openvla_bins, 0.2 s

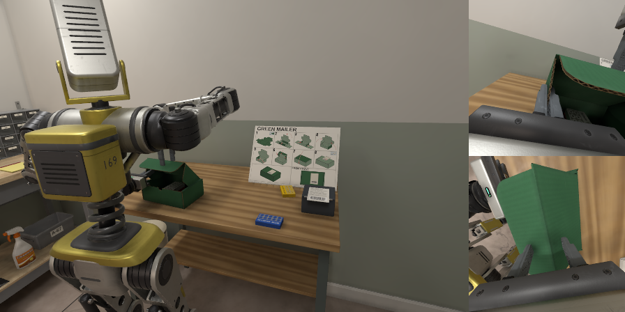R -286 19 1073, 4 96 29, 43 -28 86, 56. L -387 71 1158, 41 -38 83, 91 7 -42, 2. Base. Camera 519, -5 -95 -30

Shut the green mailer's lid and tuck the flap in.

132 138 138 125 128 129 131 128 128 128 128 128 128 0 128 128 128
